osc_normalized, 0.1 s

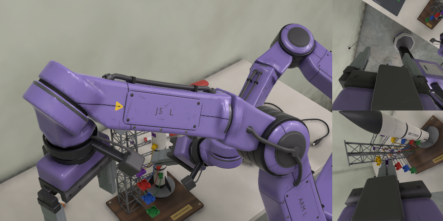R 511 89 249, 83 12 -55, -44 -47 -77, 7. L 368 470 562, 0 0 -100, 0 -100 0, 94. Camera 11 765 1132, 44 -62 -65, -82 -57 -1

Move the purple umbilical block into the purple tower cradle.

[-0.004, 0.026, -0.006, -0.051, 0.079, 0.062, 1.00, 0.000, 0.000, 0.000, 0.000, 0.000, 0.000, -1.00]
